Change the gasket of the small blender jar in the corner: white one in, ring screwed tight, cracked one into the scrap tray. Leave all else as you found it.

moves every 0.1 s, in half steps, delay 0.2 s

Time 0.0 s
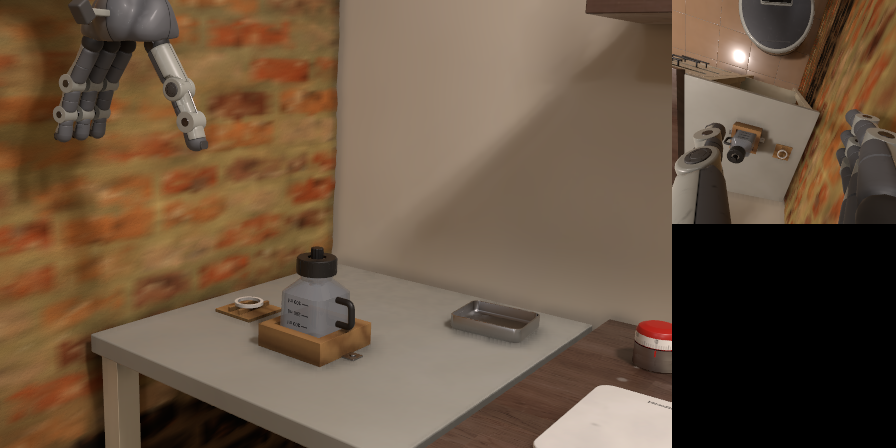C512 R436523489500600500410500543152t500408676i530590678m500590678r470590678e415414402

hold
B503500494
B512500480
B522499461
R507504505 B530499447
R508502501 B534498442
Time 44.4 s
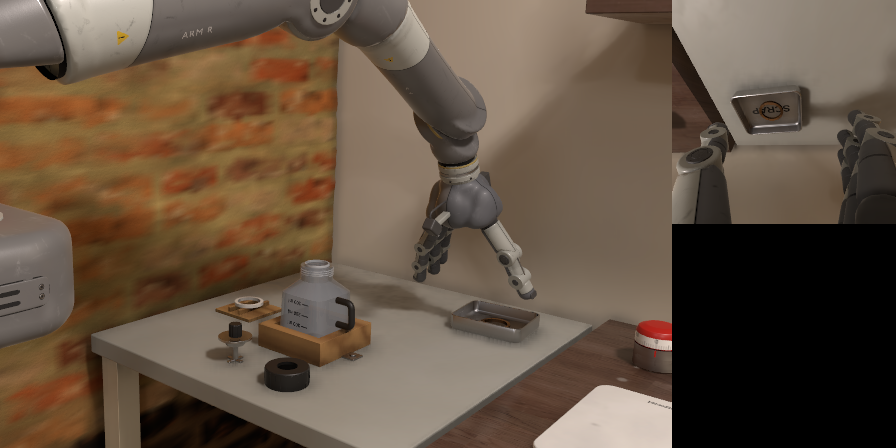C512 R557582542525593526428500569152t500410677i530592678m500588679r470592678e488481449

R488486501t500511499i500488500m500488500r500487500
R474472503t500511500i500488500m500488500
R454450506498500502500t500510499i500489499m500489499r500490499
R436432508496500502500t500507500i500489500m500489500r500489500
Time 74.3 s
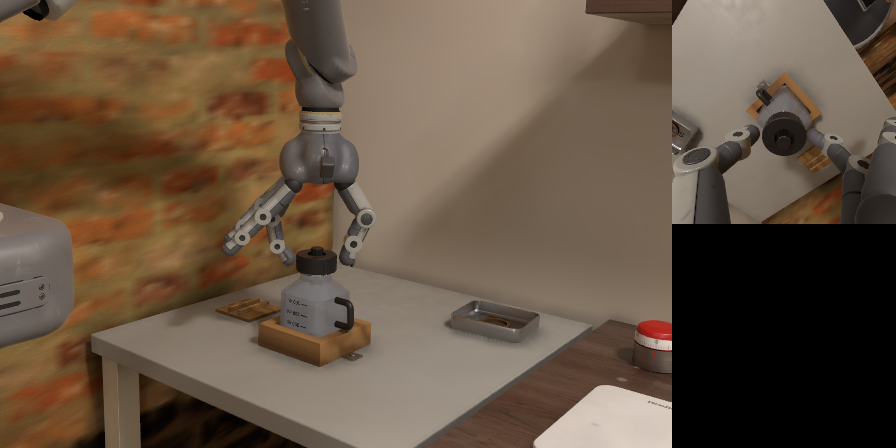C512 R494569518500600500401500487061t500456676i530625657m500540678r470625657e476446437

Rt500505500
Rt500503499i500499501m500493499r500499501
Rt500508498i500496504m500483497r500493506
R498500500500518500500t500514497i500492507m500475494
R500500500500540500500t500515497i500491507r500492506e498498502
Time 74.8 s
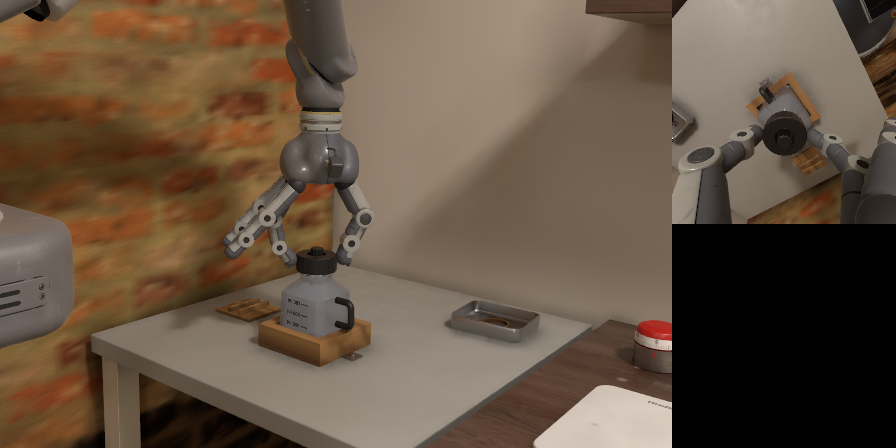C512 R494569518500600500402500480057t500460676i530625657m500540678r470625657e477447436

R500500500500566500500t500517496i500492507m500477494r500492506
R500500500500590500500i500492506m500477494r500492506
R500500500500600500500i500492505r500492505
R500500500500602500500i500492505r500492505
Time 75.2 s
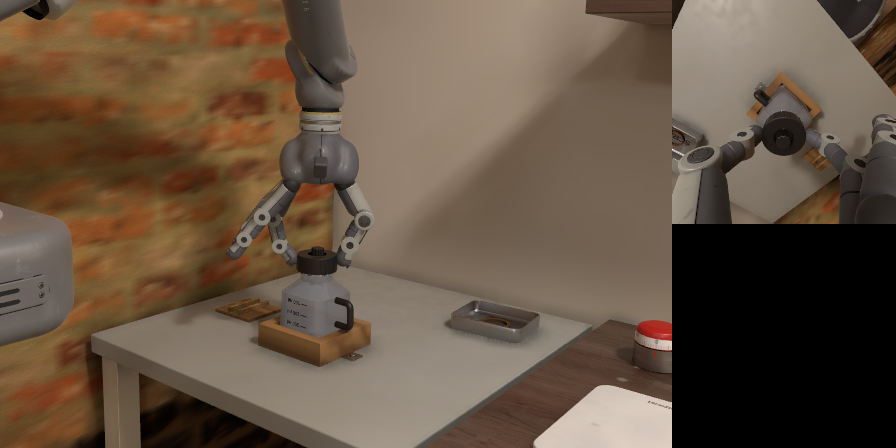C512 R493569518500600500400500510053t500461675i530615665m500537678r470616664e476446437

R502500500500602500500i500493504r500492505
R502500500500604500500i500493504r500492505
R502500500500604500500i500493504r500492505
R502500500500602500500
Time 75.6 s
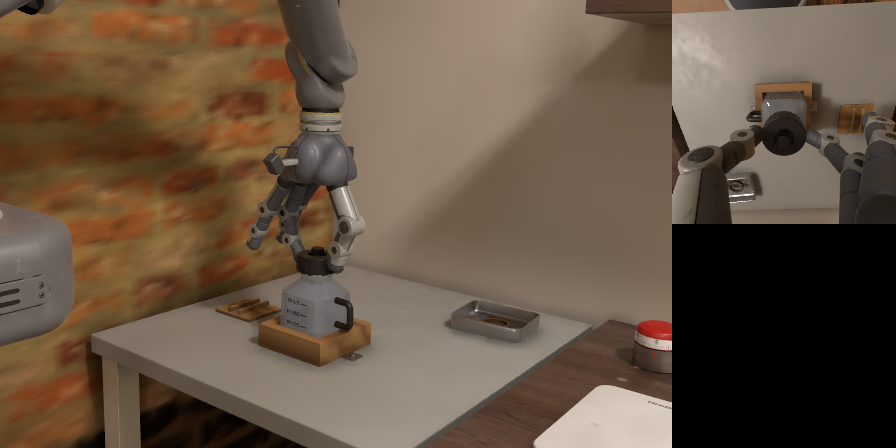C512 R493569518500600500429500570052t500461675i530607670m500537678r470607670e470444440

R502500500500602500500i500496502r500496502
R502502500500602500500
R502502500500602498500
R502502498500604498500i500498501r500499500
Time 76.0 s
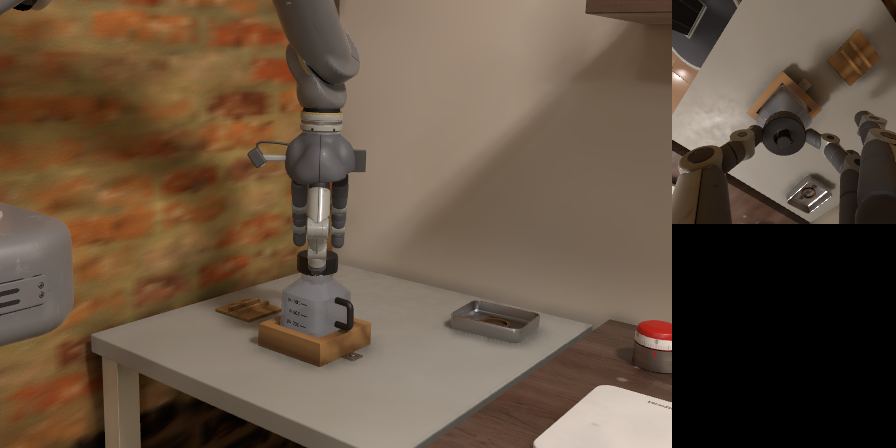C512 R494569518500600500509500600052t500461675i530600675m500537678r470598675e464442444

R502502498500604500500
R502502498500602500500i500498501r500498500
R502502500500602500500
R500502500500602500500
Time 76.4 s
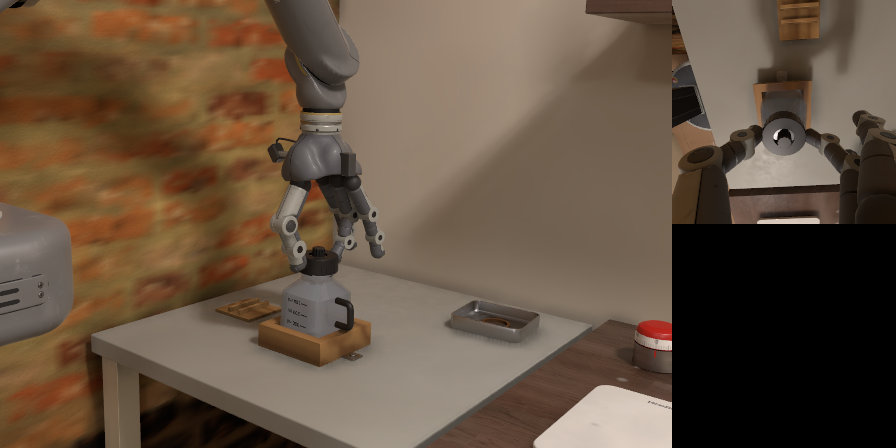C512 R494569518500600500578500563052t500461675i530597675m500537678r470596676e457441448

R500502498500602500500
R500502498500604500500e473502513
R500502498500604498500
R500502498500602498500
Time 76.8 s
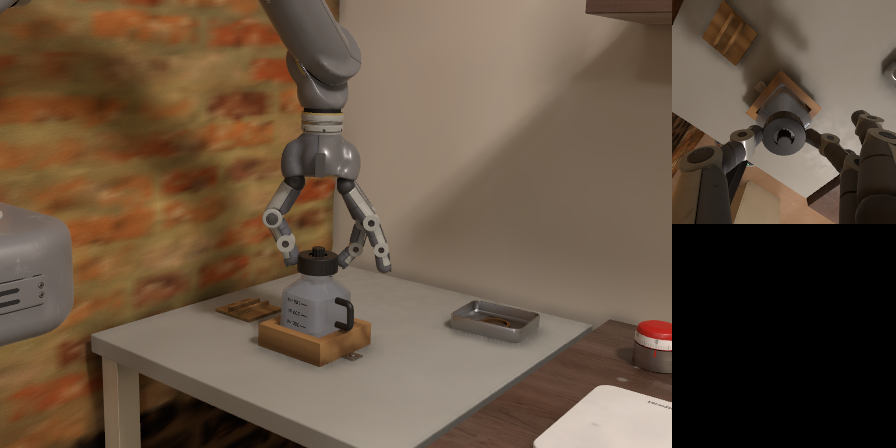C512 R494569518500600500600500500052t500461675i530597676m500537678r470595676e451441452

R500502498500602500500
R500502498500602500500
R500502498500602500500
R498504498498602500500
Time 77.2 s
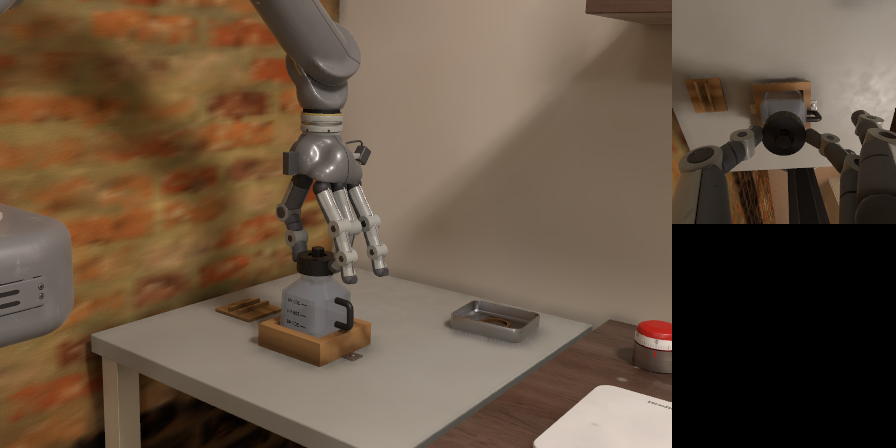C512 R494569518500600500562500422052t500461675i530597676m500537678r470595676e444442455

R498504498498604500500
R500502498498602498500
R500502498500584498500
R498502498500560500500e483508510
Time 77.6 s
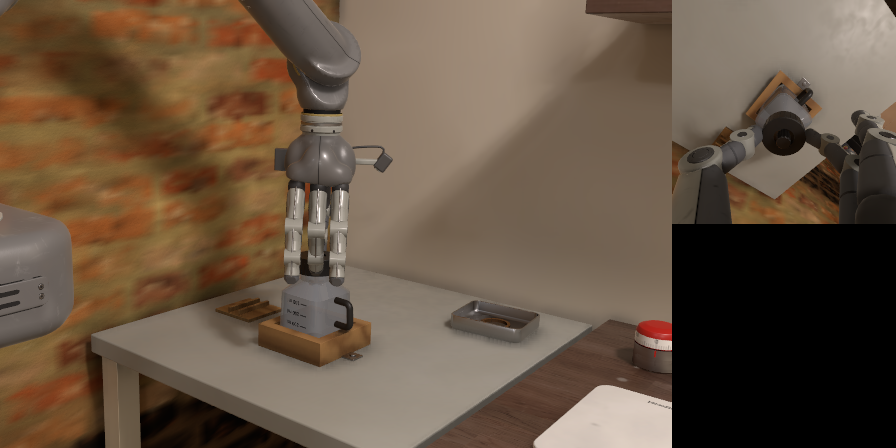C512 R494570518499600500488500401052t500461675i530597676m500537678r470595676e437444460

R500502498500534500500
R502502498500512500500
R500502498
hold
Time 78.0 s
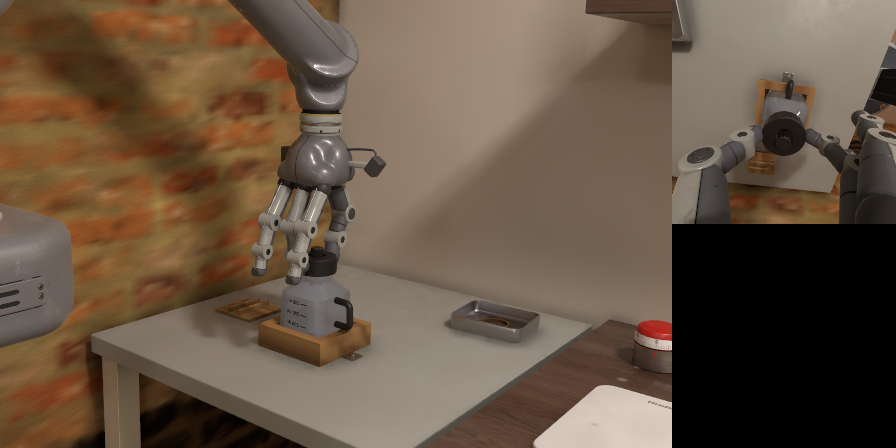C512 R494570518500600500444500417052t500461675i530597676m500537678r470595676e432446462

Rt500515497i500499500m500479496r500500501
Rt500510500m500482497r500499501
Rt500494505i500498500m500501503r500498501
Rt500467506i500497501m500525505r500497501
Rt500456502i500496502m500546502r500497502
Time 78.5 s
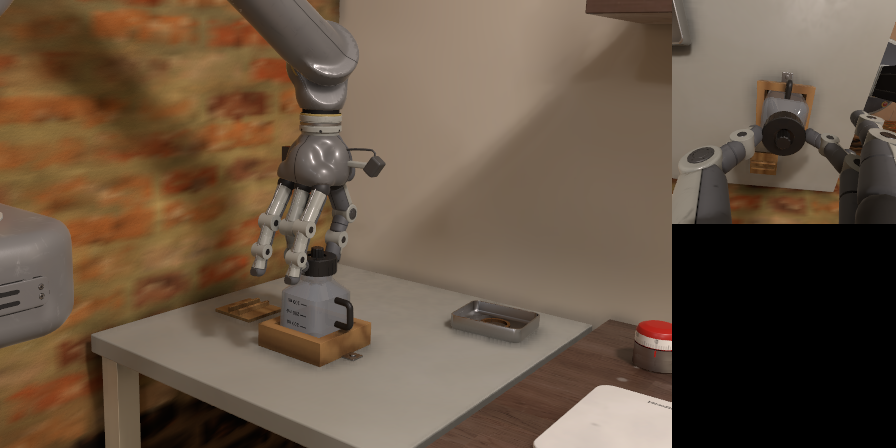C512 R494570518500600501442501419053t500460676i530595676m500536678r470595676e432446462

R500502502t500456496m500545499r500497501
Rm500530495r500498501
Rm500514496
Rt500493497
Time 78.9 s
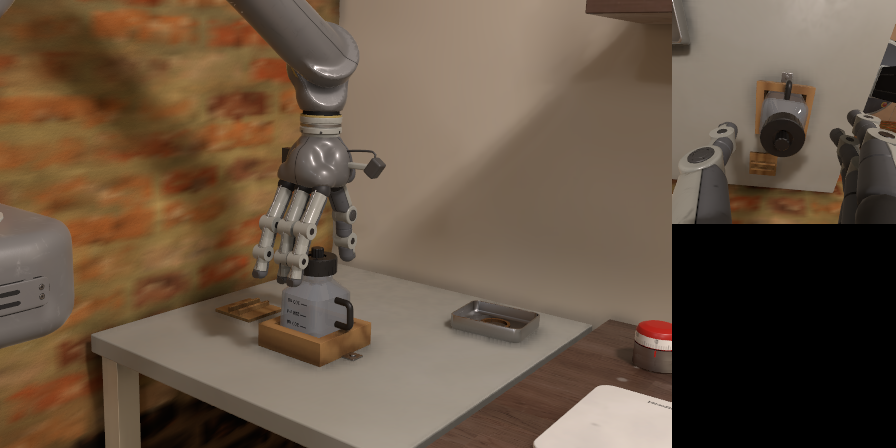C512 R494570518500600500442500418140t500418680i530592678m500581681r470591678e432446462

Rt500498499i500498500m500501499r500498500
R500500500500484500500t500508499i500489500m500491499r500490500
R500500500500460500500t500511500i500488500m500489500r500488500
R502498500500432500500t500511499i500489499m500489499r500489499
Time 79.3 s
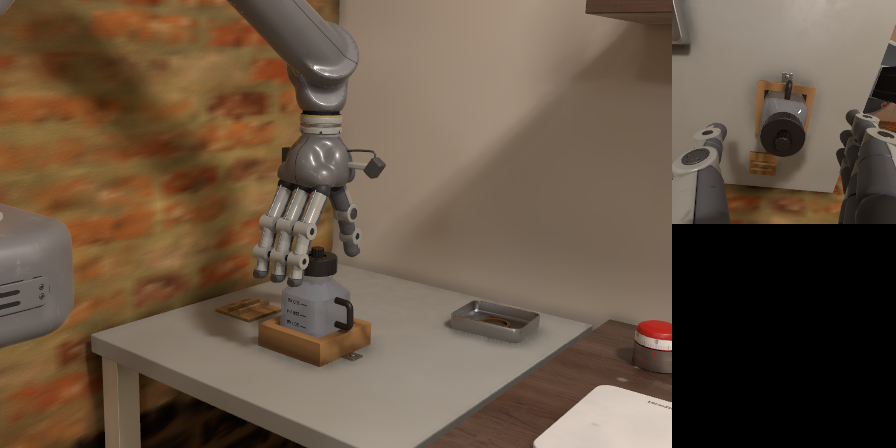C512 R494570518500600500444500417152t500409676i530589678m500588679r470589678e432446462

R502498500500410500500t500508499i500490499m500489499r500490499
R500500500500398500500t500507500i500489500m500489500r500489500
R500500498500394500500t500506500i500488500m500488500r500488500
R500498500500394500500t500506500i500488500m500487500r500488500
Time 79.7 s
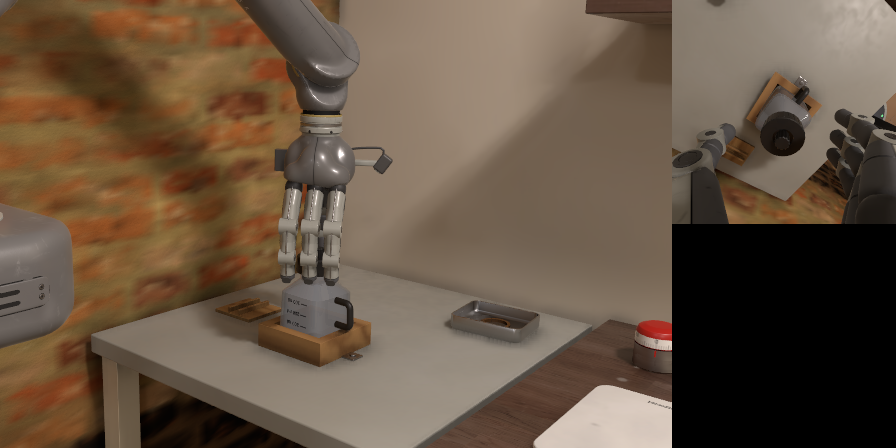C512 R494570518500600500487500401129t500422676i530575678m500574678r470575678e437444460

R502498500500394500500t500507500i500488500m500488500r500488500
R500500500500396500500t500508499i500488500m500488500r500488500
R500500500500396500500t500509499i500488500m500488500r500488500
R500500500500396500500t500510500i500488500m500488500r500488500
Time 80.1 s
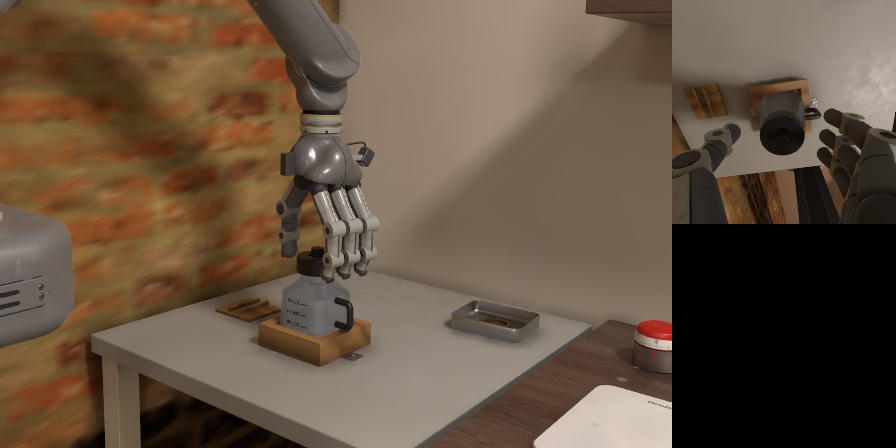C512 R494570518500600500564500423107t500428676i530561678m500559678r470561678e444442455

R500500500500394500500t500510500i500495500m500495500r500495500
R500500500500394500500t500511500i500495500m500495500r500495500e540498479
R500500500498394500500t500511500i500496500r500496500
R502500500498396500500t500511500
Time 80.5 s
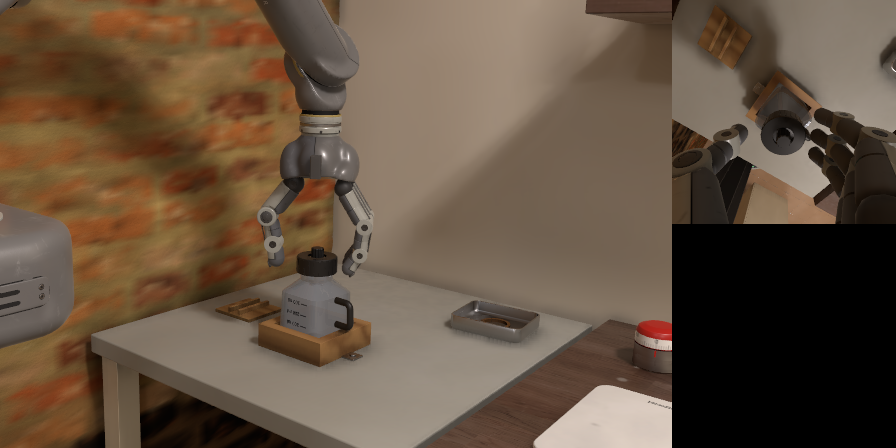C512 R494570518501600500600499503083t500440676i530548678m500547678r470548678e451441451

R500500500500396502500t500501500i500499500r500499500
R498498500500394502500t500508499i500494499m500494499r500494499
R500498500500394500500t500505500i500499500m500499500r500499500
R500500500500396500500t500509499i500496500m500496500r500496500
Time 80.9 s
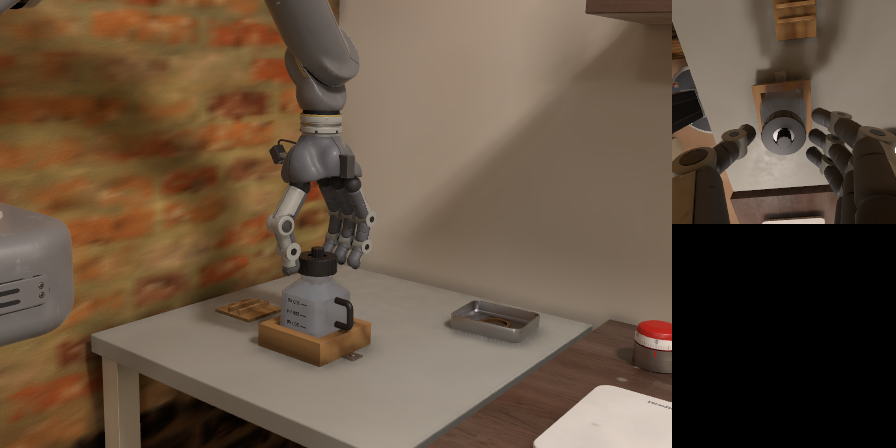C512 R494570518500600500574500567071t500449676i530545678m500544678r470545678e459441447

R498500500500396500500t500502500i500502500m500502500r500502500
R500500500500394500500m500502500
R500500498500394500500i500502500r500502500
R500500500498394500500
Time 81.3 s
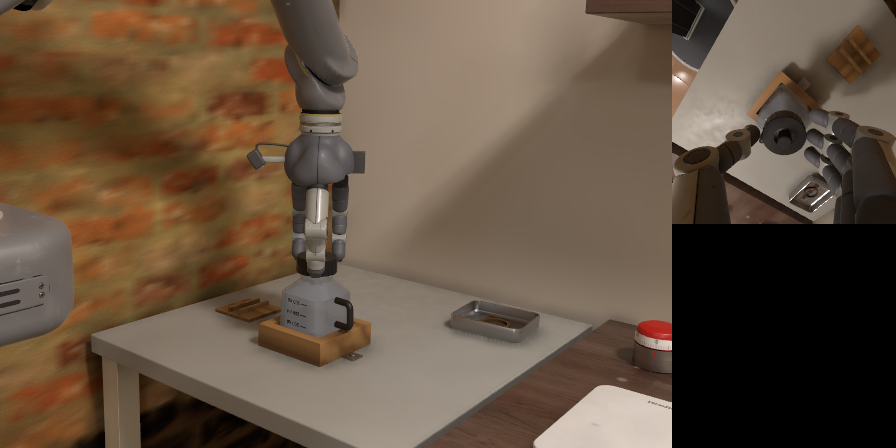C512 R494570518500600500492500600063t500455675i530542678m500542678r470542678e465442443

R498500500498394500500
R500500500500394500500
R500500498500396500500
R500500498500396500500
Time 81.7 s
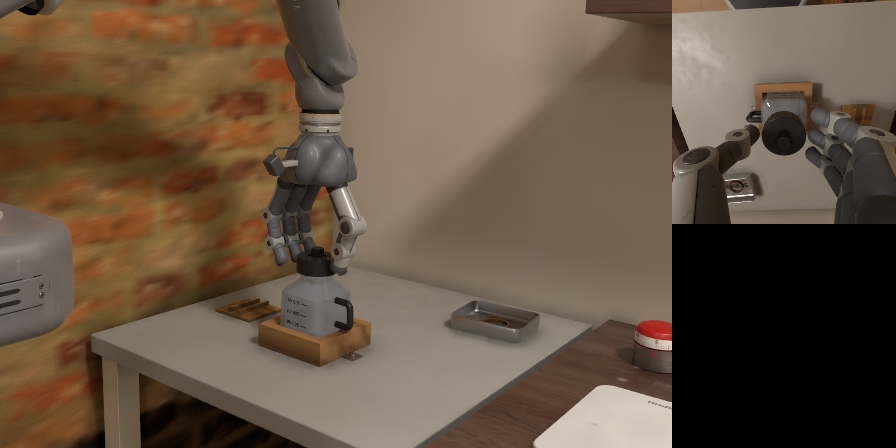C512 R493570518500600500422500562065t500455676i530543678m500543678r470543678e471444440

R500500500500396500500t500501500i500499500m500499500r500499500
R500500500500412500500t500505500i500495500m500495500r500495500
R500500498500438500500
R500500500500466500500t500505500i500495500m500495500r500495500
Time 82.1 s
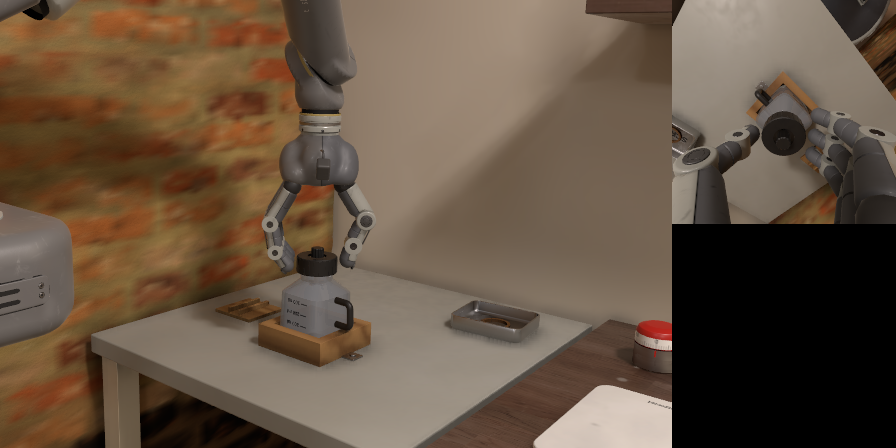C512 R494570518500600500401500489065t500455676i530543678m500543678r470543678e476446437

R500500500500488500500t500505500i500495500m500495500r500495500
Rt500499500i500495500r500495500
Rt500499500i500495500m500501500r500495500
Ri500495500r500495500
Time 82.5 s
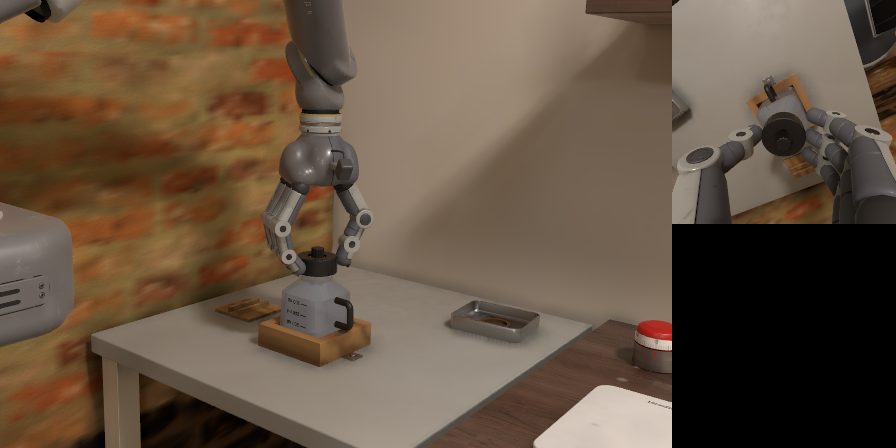C512 R494570518500600500406500467055t500459676i530537678m500538678r470537678e478447436

Ri500496500r500495500
Ri500496500r500496500
Ri500496500r500496500
Ri500496500r500496500
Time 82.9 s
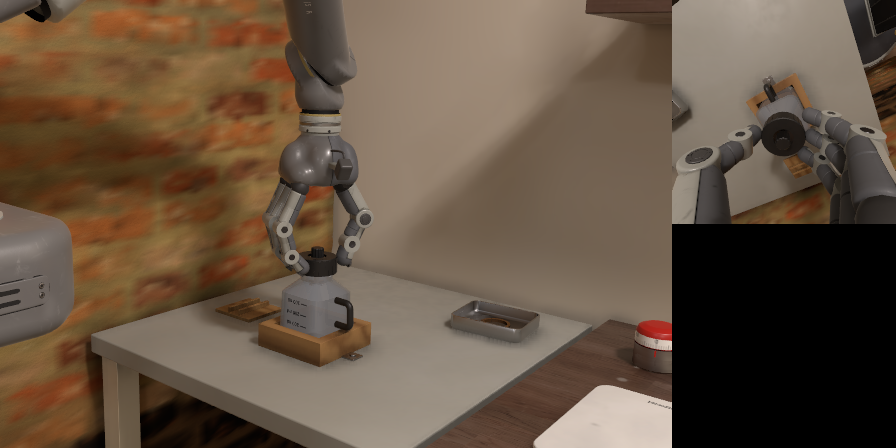C512 R494570518500600500406500467057t500458676i530531678m500539678r470531678e478447436

Ri500496500r500496500
Ri500496500r500496500
Ri500496500r500496500
Ri500496500r500496500
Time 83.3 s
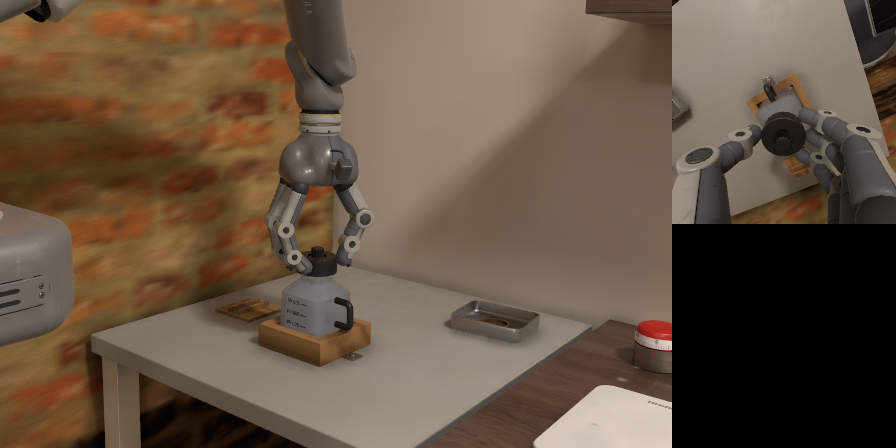C512 R494570518500600500406500467058t500458676i530527678m500539678r470527678e478447436

Ri500496500r500501500
Ri500496500
R500500500500516500500i500496500
R500500500500540500500i500496500e498500502
R500500500500568500500t500502500i500501500m500499500r500499500
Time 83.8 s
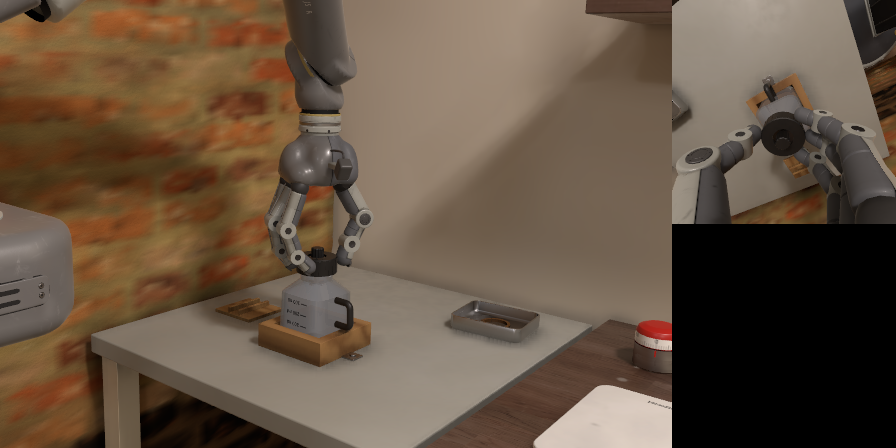C512 R493570518500600500405500469058t500458676i530521678m500539678r470526678e478447436

R500500500500590500500t500513497i500497498m500493499r500493498
R500500502500602500500t500524494i500491496m500488498r500487496
R500500502500606500500t500528492i500487495m500485497r500484495
R502500500500606500500i500488496
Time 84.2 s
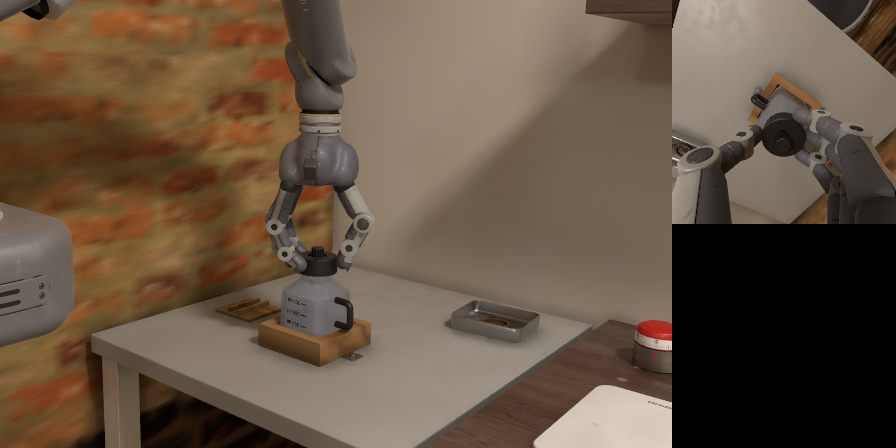C512 R493570518500600500401500515055t500460676i530520677m500538678r470527678e476446437

R502500500500606500500t500526492i500487496m500483497r500483495
R502500500500606500500
R502500500500606500500
R502500500500606500500
